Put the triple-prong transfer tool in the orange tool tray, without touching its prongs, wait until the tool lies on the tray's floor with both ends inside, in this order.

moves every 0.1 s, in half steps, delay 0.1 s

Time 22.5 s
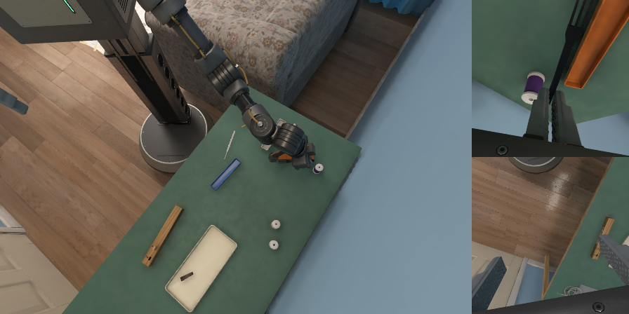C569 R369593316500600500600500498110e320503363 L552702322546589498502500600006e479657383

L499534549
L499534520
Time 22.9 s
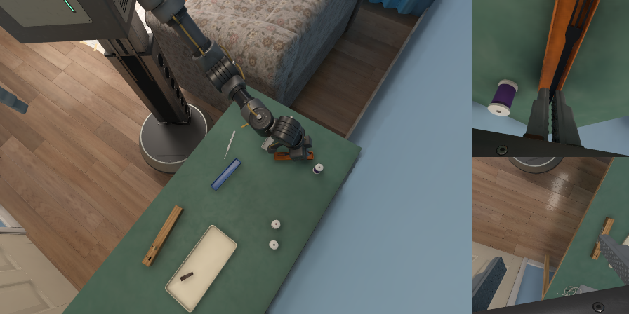C569 R369593316500600500600500498110e320503363 L552709329547588499504500600006e476660387

L499510498
L500504500498500501510
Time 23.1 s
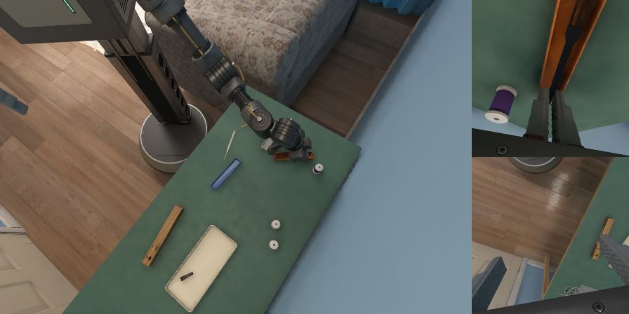C569 R369594316500600500600500498110e320503363 L552710329547588499504499600006e476660387

L500500500498500501508
L498500501500500500500
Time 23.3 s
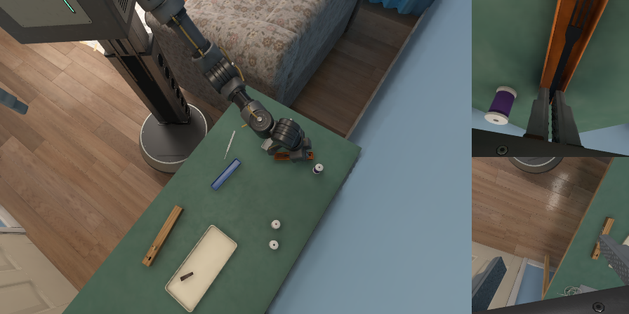C569 R369593316500600500600500498110e320503363 L552710329546589498504500600008e476660386

hold
hold
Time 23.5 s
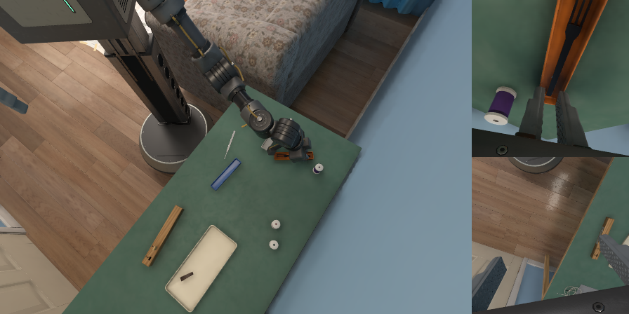C569 R369593316500600500600500498110e320503363 L552710329547588499504500600014e476660387

hold
hold
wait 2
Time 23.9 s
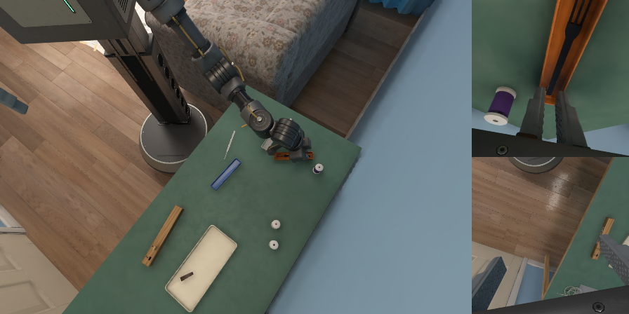C569 R369593316500600500600500498110e320503363 L552710329547588498504500600014e476660387

L500482500
L504458502499500503536
L511422509500500507500
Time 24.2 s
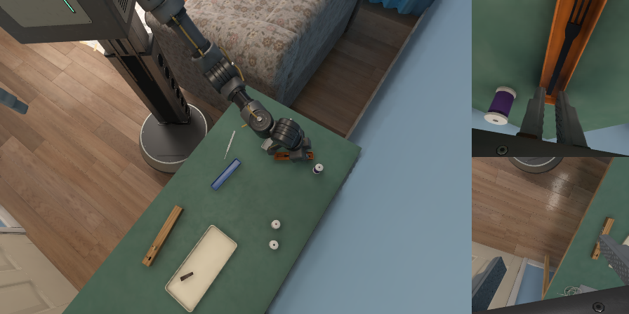C569 R369593316500600500600500498110e320503363 L552708329547588498504500600014e477660387

L518396519500500510500
L529384529500500510500
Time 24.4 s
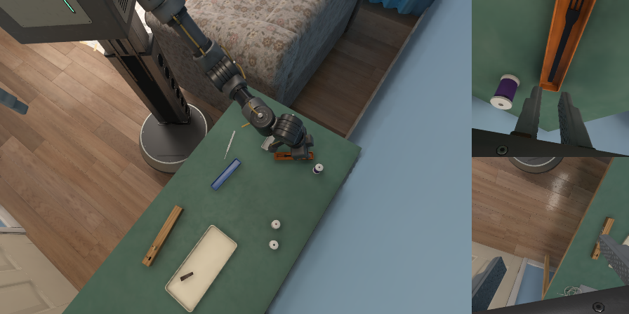C569 R369593316500600500600500498110e320503363 L553700330544590498504500600035e480658388

L531394532502500511500
L528420527501500509500
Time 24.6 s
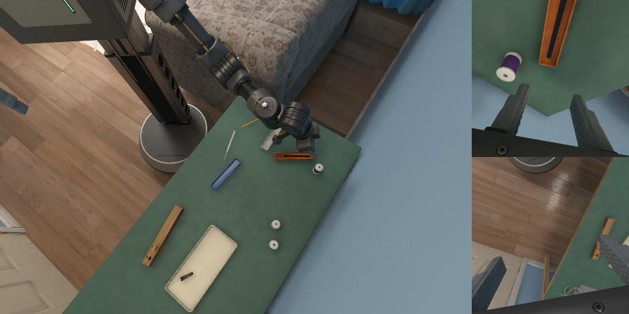C569 R369593316500600500600500498110e320503363 L557686334540591498504500600050e485655389

L520448518
L510478510
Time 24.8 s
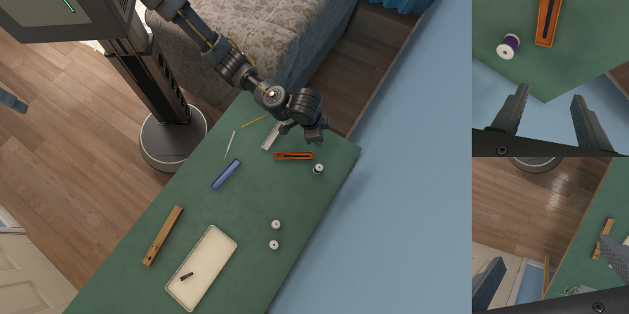C569 R369593316500600500600500498110e320503363 L559681335539592498504500600050e487653389

hold
hold
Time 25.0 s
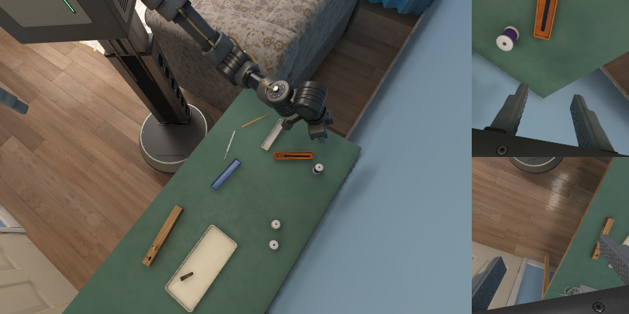C569 R369593316500600500600500498110e320503363 L560679336538592498504500600050e488653389

hold
hold
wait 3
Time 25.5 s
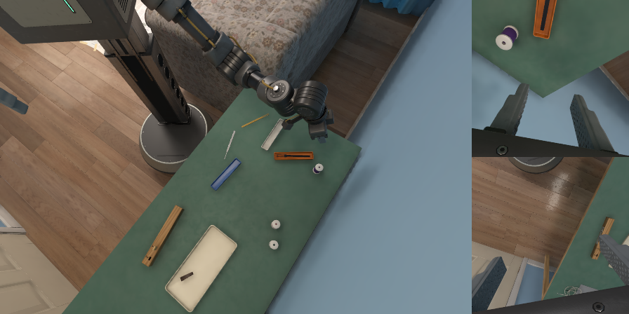C569 R369593316500600500600500498110e320503363 L560679336538592498504500600050e488653389

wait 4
L500498500501500502500
hold
hold
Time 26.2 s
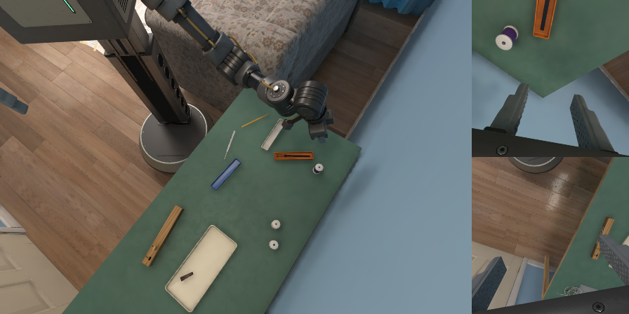C569 R369593316500600500600500498110e320503363 L560679336538593499504500600050e488652388

hold
hold
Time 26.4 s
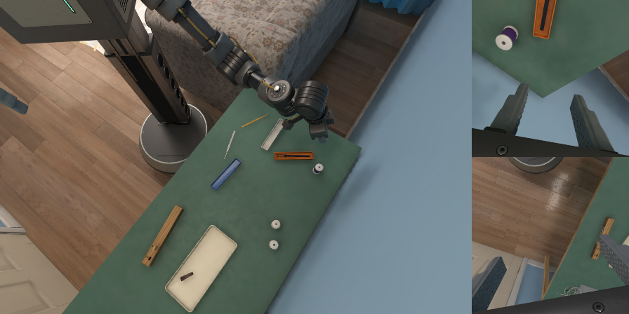C569 R369593316500600500600500498110e320503363 L560679336538593499504500600050e488652388

hold
hold
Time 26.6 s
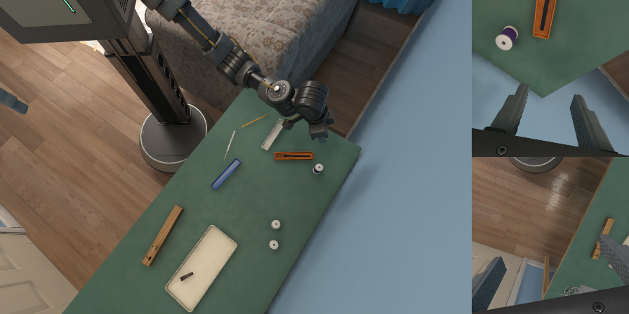C569 R369593316500600500600500498110e320503363 L560679336538593499504500600050e488652388

hold
hold
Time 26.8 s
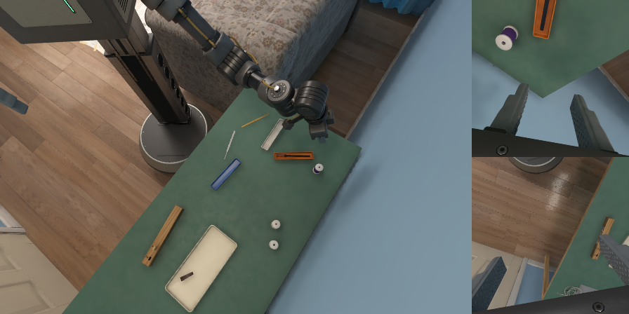C569 R369593316500600500600500498110e320503363 L560679336538593499504500600050e488652388

hold
hold
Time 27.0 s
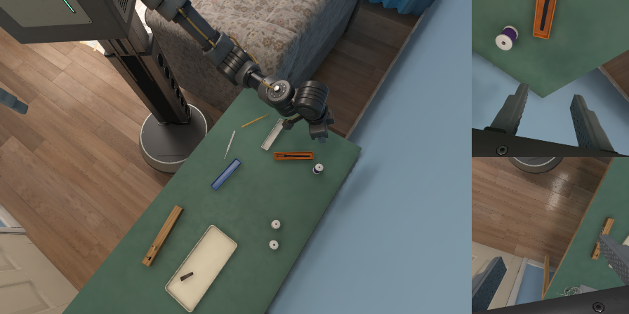C569 R369593316500600500600500498110e320503363 L560679336538593499504500600050e488652388

done
